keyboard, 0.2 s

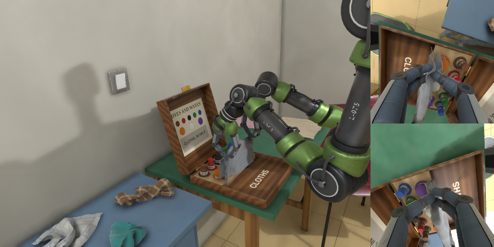R 236 443 994, 0 100 0, 63 0 -78, 0, tips 0 -4 142, 12 8 145, -12 6 145. L 108 443 835, 0 100 0, -89 0 45, 0, tips 0 5 141, 12 -8 144, -12 -9 145. Base. Camera 1357, -3 34 94, 100 10 0

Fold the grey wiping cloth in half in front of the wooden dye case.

R> d1 f2 s1 L> d1 f2 s1
